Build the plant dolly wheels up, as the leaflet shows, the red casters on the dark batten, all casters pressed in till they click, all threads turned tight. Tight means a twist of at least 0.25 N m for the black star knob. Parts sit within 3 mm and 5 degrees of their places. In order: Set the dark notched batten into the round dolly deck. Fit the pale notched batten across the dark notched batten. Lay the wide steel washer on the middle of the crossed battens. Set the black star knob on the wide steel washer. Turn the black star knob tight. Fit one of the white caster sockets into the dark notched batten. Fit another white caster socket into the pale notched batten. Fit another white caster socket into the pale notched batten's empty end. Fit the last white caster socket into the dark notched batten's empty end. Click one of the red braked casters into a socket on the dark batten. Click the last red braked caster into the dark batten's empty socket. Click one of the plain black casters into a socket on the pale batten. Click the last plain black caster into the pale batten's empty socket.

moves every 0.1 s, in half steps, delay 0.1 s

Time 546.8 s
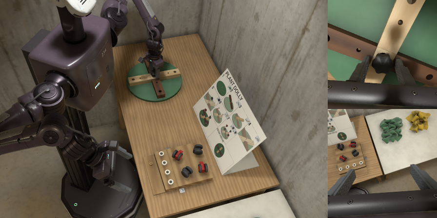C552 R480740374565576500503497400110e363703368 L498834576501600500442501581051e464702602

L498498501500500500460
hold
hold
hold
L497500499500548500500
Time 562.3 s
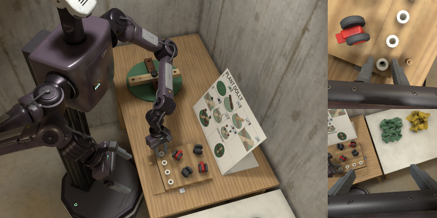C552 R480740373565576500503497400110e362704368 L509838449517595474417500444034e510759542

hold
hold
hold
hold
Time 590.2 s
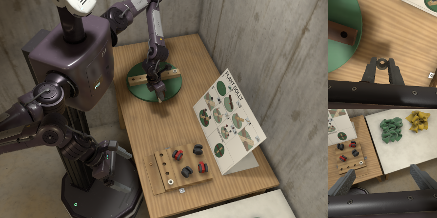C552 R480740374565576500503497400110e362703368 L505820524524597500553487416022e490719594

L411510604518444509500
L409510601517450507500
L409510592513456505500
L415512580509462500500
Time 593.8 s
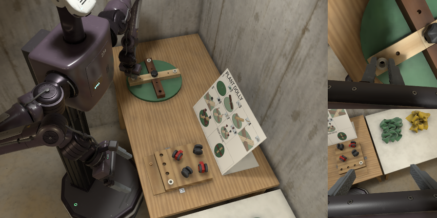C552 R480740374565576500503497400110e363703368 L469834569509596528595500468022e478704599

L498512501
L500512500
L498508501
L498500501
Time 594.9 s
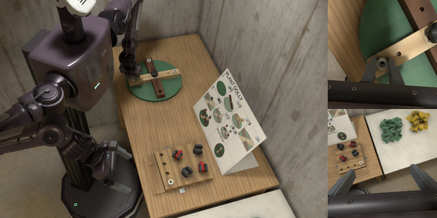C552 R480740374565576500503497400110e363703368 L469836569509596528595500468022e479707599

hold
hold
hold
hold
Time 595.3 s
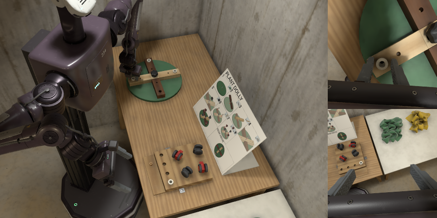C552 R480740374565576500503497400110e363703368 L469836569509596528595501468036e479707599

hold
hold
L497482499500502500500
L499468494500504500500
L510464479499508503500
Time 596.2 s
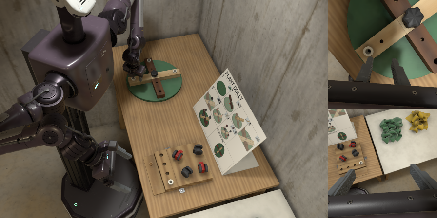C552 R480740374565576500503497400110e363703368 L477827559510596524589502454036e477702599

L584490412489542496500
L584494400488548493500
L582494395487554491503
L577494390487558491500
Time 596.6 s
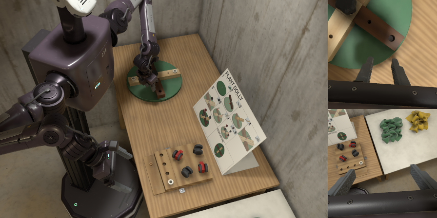C552 R480740374565576500503497400110e363703368 L496825539520597511568494427036e483712598

L575494389489558492504
L566492385495558494500
L558492382498560496505e571562440
L550494379500560496500
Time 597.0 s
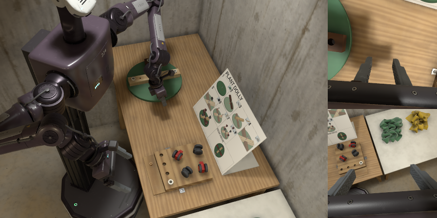C552 R480740374565576500503497400110e362703368 L512824514526597494530487405041e493725591

L544494378504560494500
L532494375504560494500
L524492372504560494500
L515492372504558496503
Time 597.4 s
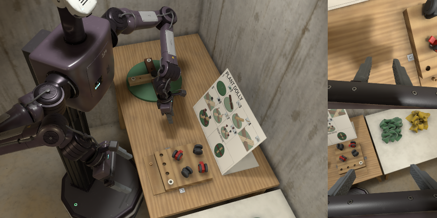C552 R480740374565576500503497400110e362703368 L521823486524596485484489402041e509737573

L508492371504556496500
L499494371505554497500
L492494372505550497500e534504374
L488496372504548496500e523500379
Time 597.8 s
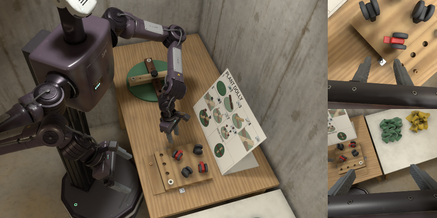C552 R480740373565576500503497400110e362703368 L522822457519596480444494417044e519743548

L487498375502546495500e509500382
L482502382500540496500
L479508394499532494500
L482518409496526493500
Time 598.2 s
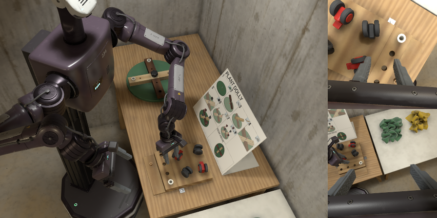C552 R480740373565576500503497400110e362703368 L519822430515596477420498440044e522743522

L488526426496522493500
L498530454498512496500
L504528480497504499500
L503516496
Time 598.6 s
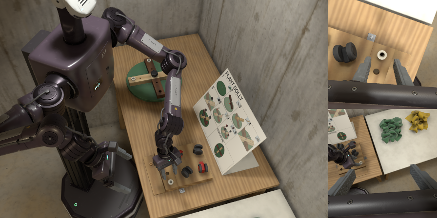C552 R480740373565576500503497400110e362703368 L517828416516595474413501451044e518744507

hold
L499498503
hold
L498500501500500500496
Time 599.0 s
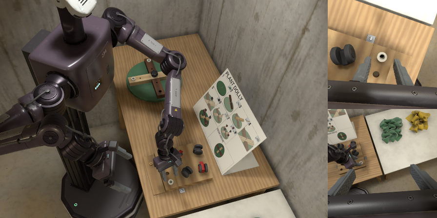C552 R480740374565576500503497400110e362703368 L518830415515595473413500451044e518745507

L502510499
L503522496500500500490
L504528496
L504530496
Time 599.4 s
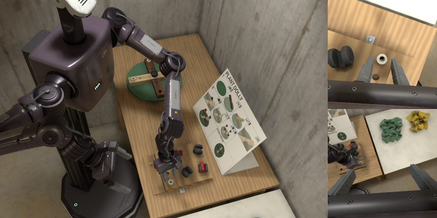C552 R480740373565576500503497400110e362703368 L518833414515595473413500451034e517746505

L504526498
L500518500
L500508500
hold
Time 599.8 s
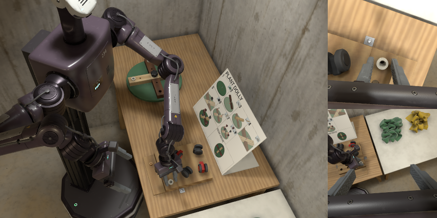C552 R480740373565576500503497400110e362703368 L519838413515595473413500451034e515747504

hold
L497498504500500500466
hold
hold
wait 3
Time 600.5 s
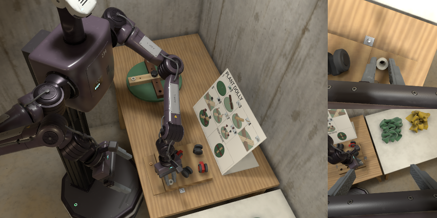C552 R480740373565576500503497400110e362703368 L519838413515595473413500451023e515748504

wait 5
L500498504
hold
hold
L499480503
L497462504
L497440508500494500500
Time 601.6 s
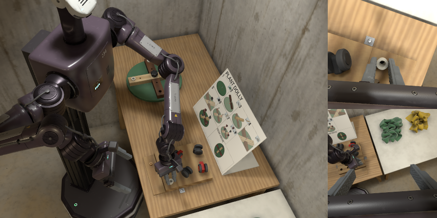C552 R480740373565576500503497400110e362703368 L519836413515595473413500451022e515747504

L497424517501490502500
L496424538499484503500
L491436563499480503500
L489454590497474504500
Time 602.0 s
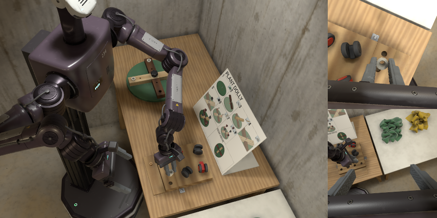C552 R480740373565576500503497400110e362703368 L518821419517595474418499443022e519743509

L485472610496468504500
L483490624495466507500
L482502630495464507500
L480508631495460509500
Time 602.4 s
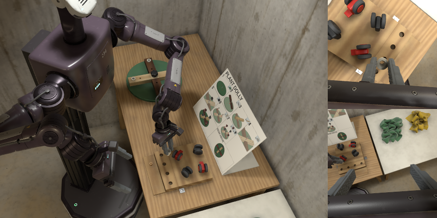C552 R480740374565576500503497400110e362703368 L516815443519595475434494426022e522744529

L480510631497458508500
L481512632499458507500
L482512631499458507500
L482510631501456506500
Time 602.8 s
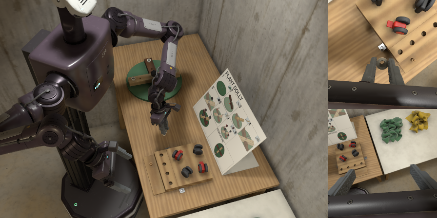C552 R480740373565576500503497400110e362703368 L511818471521595479461489409022e516743555

L482510631503456505500
L482510631505456502500
L482510631509456500500
L482510634513456498500
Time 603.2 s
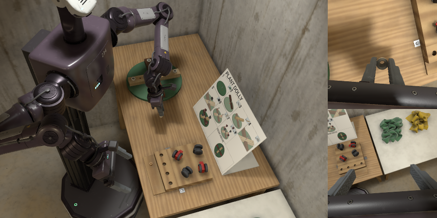C552 R480740374565576500503497400110e362703368 L508820500524596489493490401022e505735578

L482510634514458497500
L482512631511462495500
L484516626508466494500
L487516609504472496500
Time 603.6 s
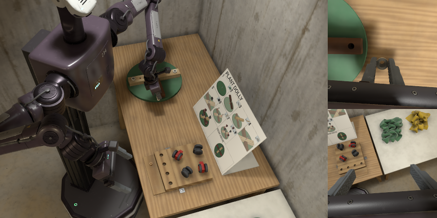C552 R480740374565576500503497400110e362703368 L504823529528596506524499403022e491721593

L492518589503480496500
L498520559501490497500
L502520530
L502514513
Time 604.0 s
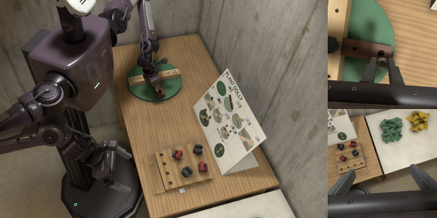C552 R480740374565576500503497400110e362703368 L503827546529595511536500407022e481708599

hold
hold
hold
hold
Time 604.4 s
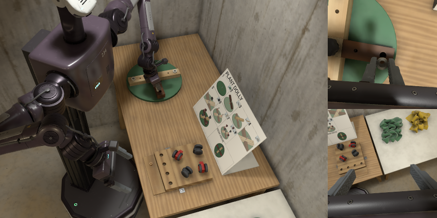C552 R480740374565576500503497400110e362703368 L504828547529595511536500407022e481708599

hold
L499500498
L498500496
hold
hold
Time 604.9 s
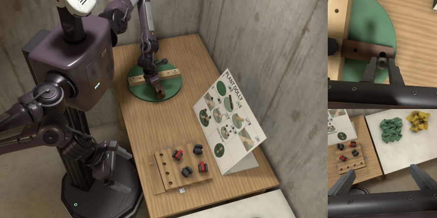C552 R480740374565576500503497400110e362703368 L504828546529595511536500407022e481709598

hold
L501500502
L504500504
L509500505
L509500505500498500500
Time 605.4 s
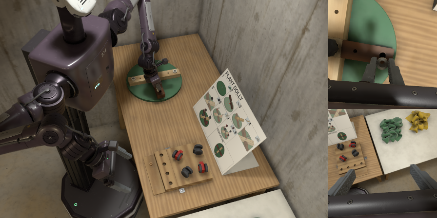C552 R480740374565576500503497400110e362703368 L505828547529595511536500407022e481709598

L509502505
L509504505
L506506504
L503508501
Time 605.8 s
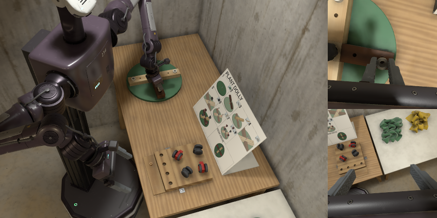C552 R480740374565576500503497400110e362703368 L507829548528595511537500407022e481709598

L498510501
L496510502
L498510501
L498510501
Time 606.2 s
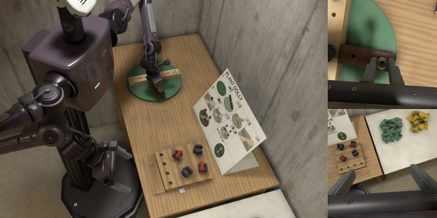C552 R480740374565576500503497400110e362703368 L507832548529595511537500407022e482710598

L498510501
L498510501
L498512501
L498512501
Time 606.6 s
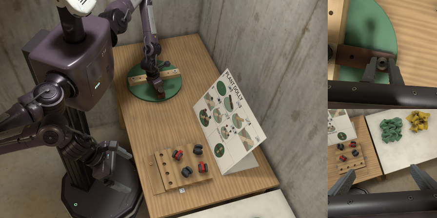C552 R480740374565576500503497400110e362703368 L507834548529595511537500407022e483712598

L497510499
L498508501
L498506501
hold
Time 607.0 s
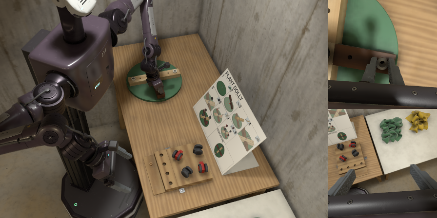C552 R480740374565576500503497400110e362703368 L507836548529595511537500407022e484714597

L498500501
hold
hold
hold
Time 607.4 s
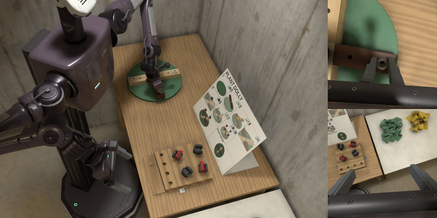C552 R480740374565576500503497400110e362703368 L507836548529595511537500407022e484714597

hold
hold
L498498501500500500514
L498496501
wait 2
L498498501
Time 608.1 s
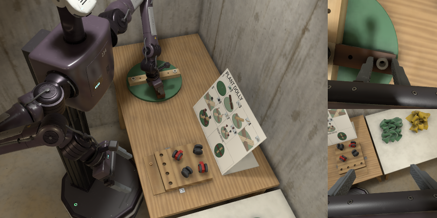C552 R480740374565576500503497400110e362703368 L507836548528595511537500407036e484714597

hold
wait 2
L498484501
L498470496
L501464479500498500500
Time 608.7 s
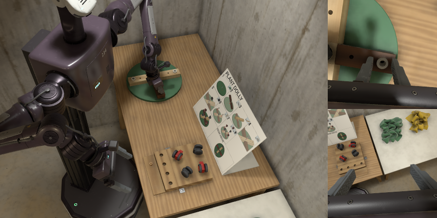C552 R480740374565576500503497400110e362703368 L507833548529595511537500407036e483713598

L506466459498494501500
L510472430494490501500
L516478405487488502505
L519482390479488503500
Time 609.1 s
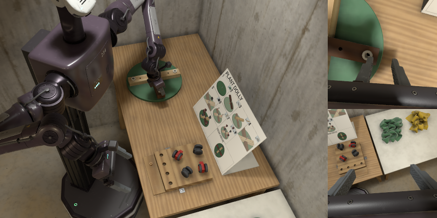C552 R480740374565576500503497400110e362703368 L509827536527596509542497409036e486716596

L519486381472488503509
L519488377471486501500
L519488377474484502514
L519490377478482504500e557562430
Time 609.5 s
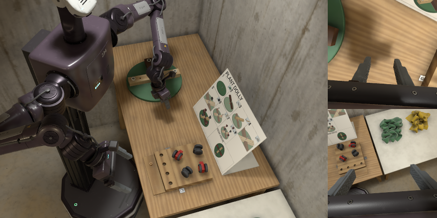C552 R480740374565576500503497400110e362703368 L514824509526596493551480416050e496729588

L519490377480480505504e558560415
L520490378487478504500e558560400
L519492386492478506504e551554388
L514494406504480507500e557530371
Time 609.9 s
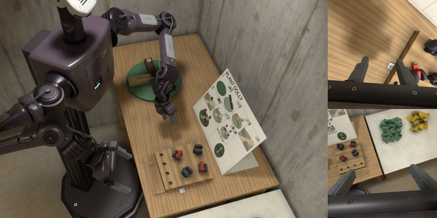C552 R480740374565576500503497400110e362703368 L518822482524596485564473428058e508742570

L507494428517482507500e567494355
L507492437521484507500e569448347
L511494432526482507504e560416332
L516496423533480508500e533404305
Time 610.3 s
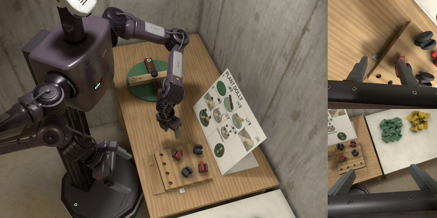C552 R480740373565576500503497400110e362703368 L521821465519598500574485435062e522741540

L516496416529480505500e498418311
L515498421517484503500e476446358
L511506441507490501500e473472409
L508514467e480490450
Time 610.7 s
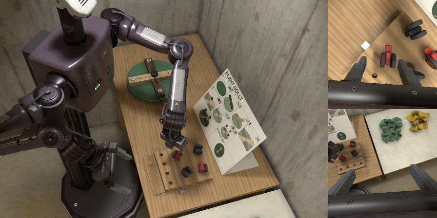C552 R480740373565576500503497400110e362703368 L524821448514597520583499444062e523724502

L505514488498500501500e488498472
L501508497
L500502500
hold
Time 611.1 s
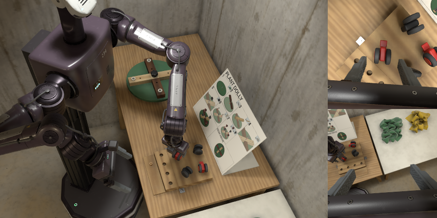C552 R480740374565576500503497400110e362703368 L526824445514597520583500445062e521723495

hold
L502514508500500500494e497500495
L504532513500502500488e496502491
L507546514e493514490
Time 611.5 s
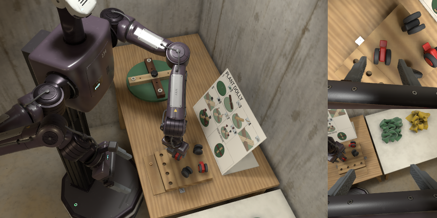C552 R480740373565576500503497400110e362703368 L526826445514597520583500444062e521723495

L506550513
L503540510
L500526504
L499514503
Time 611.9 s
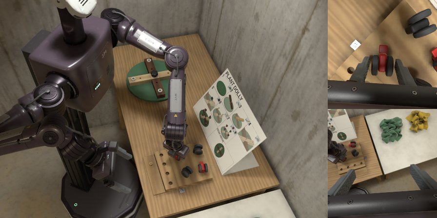C552 R480740373565576500503497400110e362703368 L527836447514597520583500444050e519727494

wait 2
L497498504500500500460
L499498503500500500460
L499498503500500500460
hold
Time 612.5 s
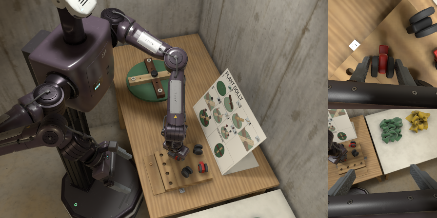C552 R480740373565576500503497400110e362703368 L527837447514597520583500444050e519728494

L499498503498500501460
L499498503498500501490
L499498503500500500490
L497498504500500500490
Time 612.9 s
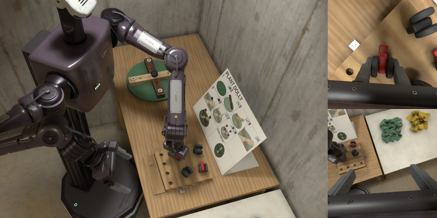C552 R480740373565576500503497400110e362703368 L527837447514597520583500444037e519728494

hold
L499498503
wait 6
L500498504
hold
hold
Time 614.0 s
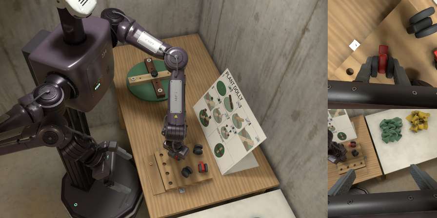C552 R480740373565576500503497400110e362703368 L527837447513597520583500444037e519728494

hold
L499480503
L497462504
L496450506
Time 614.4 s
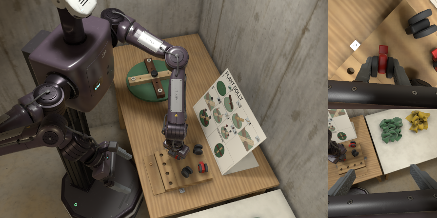C552 R480740373565576500503497400110e362703368 L528834447514597520583500444037e520727495

L496448515500498500500
L498454537497494499500
L499464561493492499500e529460564
L502474586487492497500e533462598
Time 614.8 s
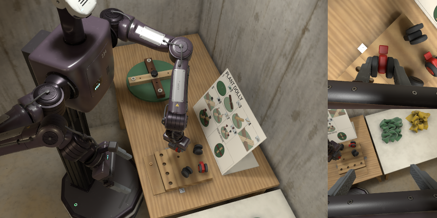C552 R480740373565576500503497400110e362703368 L527824452514597518584498446037e524721501

L505480605482490495500e529470631
L505486618474488493500e515476662
L500488623468486489500
L495488621469486486500
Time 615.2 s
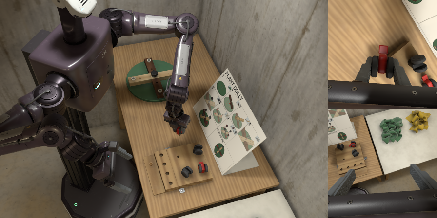C552 R480740374565576500503497400110e362703368 L529820475518598504588486454037e529713529

L492488620475484486500
L489488622486482489500e420504662
L487488627497478495500e404516644
L484492631504476498500e397508620
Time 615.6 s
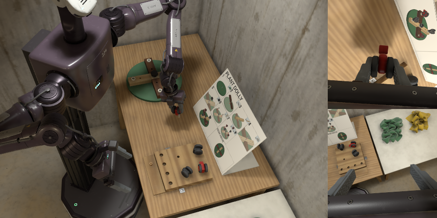C552 R480740374565576500503497400110e362703369 L527817502527596491591472469037e517713569

L478492631507474501500e390504602
L473490630509474500500
L467492632510474502500
L462490630511474504500
